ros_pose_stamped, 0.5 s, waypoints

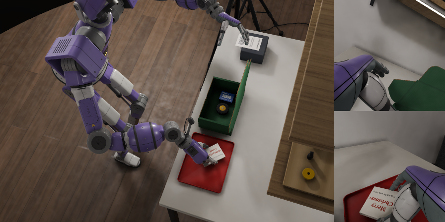R 597 -239 31, 38 40 -83, 72 -70 -1, 43, tips 16 8 124, 15 88 125, 7 44 66, -10 42 58. L 561 208 235, 29 -81 -50, -94 -34 0, 96, tips 15 12 123, 21 -106 124, 4 -106 125, -13 -107 122. Base. Camera 786 -908 1654, -24 44 -87, 94 34 -9
right_pose: {position: {x: 0.5970, y: -0.2386, z: 0.0312}, orientation: {x: -0.881, y: -0.372, z: -0.267, w: 0.116}}
right_gripper: {position: 0.0431}
right_thumb: {thumb_x: 0.0156, thumb_y: 0.0078, thumb_z: 0.1242}
right_index: {index_x: 0.0147, index_y: 0.0877, index_z: 0.1251}
right_middle: {middle_x: 0.0065, middle_y: 0.0442, middle_z: 0.0656}
right_ring: {ring_x: -0.0098, ring_y: 0.0416, ring_z: 0.0575}
left_pose: {position: {x: 0.5611, y: 0.2078, z: 0.2348}, orientation: {x: 0.708, y: -0.500, z: 0.409, w: 0.286}}
left_gripper: {position: 0.0960}
left_thumb: {thumb_x: 0.0150, thumb_y: 0.0120, thumb_z: 0.1231}
left_index: {index_x: 0.0211, index_y: -0.1057, index_z: 0.1242}
left_middle: {middle_x: 0.0040, middle_y: -0.1062, middle_z: 0.1253}
left_ring: {ring_x: -0.0126, ring_y: -0.1069, ring_z: 0.1215}
base: {forward: 0.0000, left: 0.0000, turn_left: 0.000}

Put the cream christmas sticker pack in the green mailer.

right_pose: {position: {x: 0.5697, y: -0.1964, z: 0.1088}, orientation: {x: -0.850, y: -0.438, z: -0.260, w: 0.136}}
right_gripper: {position: 0.0282}
right_thumb: {thumb_x: 0.0160, thumb_y: 0.0204, thumb_z: 0.1234}
right_index: {index_x: 0.0155, index_y: 0.0748, index_z: 0.1250}
right_middle: {middle_x: 0.0065, middle_y: 0.0442, middle_z: 0.0626}
right_ring: {ring_x: -0.0098, ring_y: 0.0426, ring_z: 0.0555}
left_pose: {position: {x: 0.5608, y: 0.2079, z: 0.2351}, orientation: {x: 0.708, y: -0.500, z: 0.409, w: 0.286}}
base: {forward: 0.0000, left: 0.0001, turn_left: 0.000}
